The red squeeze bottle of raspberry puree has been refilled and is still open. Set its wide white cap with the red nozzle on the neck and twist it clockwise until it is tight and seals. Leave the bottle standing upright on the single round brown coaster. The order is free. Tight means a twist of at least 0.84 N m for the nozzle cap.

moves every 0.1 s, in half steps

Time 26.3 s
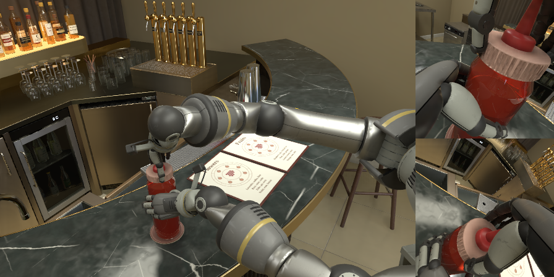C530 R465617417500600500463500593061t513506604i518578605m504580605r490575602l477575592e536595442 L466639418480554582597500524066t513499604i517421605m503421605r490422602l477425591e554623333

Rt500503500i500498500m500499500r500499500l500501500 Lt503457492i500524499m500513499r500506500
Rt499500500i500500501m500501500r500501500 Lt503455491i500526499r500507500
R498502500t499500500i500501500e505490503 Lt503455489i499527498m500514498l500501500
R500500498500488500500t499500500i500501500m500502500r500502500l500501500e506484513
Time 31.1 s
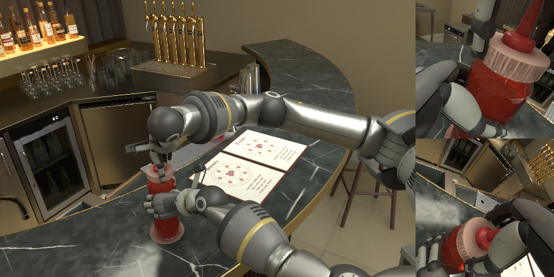C530 R466618418500600500466500594059t513505605i518577605m503577605r490572602l477573591e537590443 L466639419480554582597500524065t513498604i518421605m503421605r490422602l477426591e554623333

Rt502530495i499483500m501491500r500496500
Rt500507500i500496500m500498500r500499500e502492502
R500500502500498500500t500499500i500501500m500501500r500501500
Rl500501500e502490502
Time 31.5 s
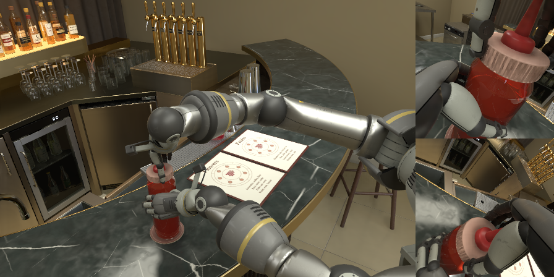C530 R466618418500600500466500594062t513503604i518577605m503578605r489572602l477573591e537589443 L466639418480554582597500524065t513498604i518421605m503421605r490422602l477426591e554623333

R500500500500488500500t499501500i500501500m500501500r500502500l500502500
R500500500500452500500t499501500i500501500m500502500r500502500l500502500
R498500500500418500500t499499500i500504500m500504500r500504500l500503500e526498576
R500500502500404500500t499495499i500507500m500507500r500507500l500506498
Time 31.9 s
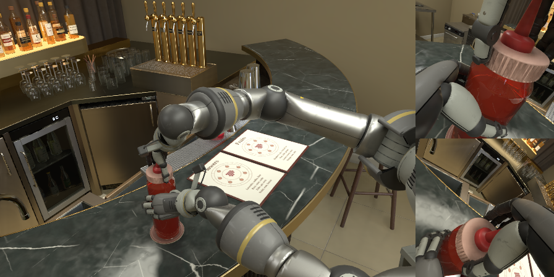C530 R465618418500600500437500578066t513501604i518579605m503580605r489575602l477576591e540588452 L466639418480554582597500524065t513498604i518421605m503421605r490422602l477426591e554623333

R502500500500402498500t499490499i500508499m500509500r500510500l500508497
R502500498500402498500r500507500
R500500498498402500500t500497501i499502500m500503500
R502498498498402500500t500502501i499500501m500499500
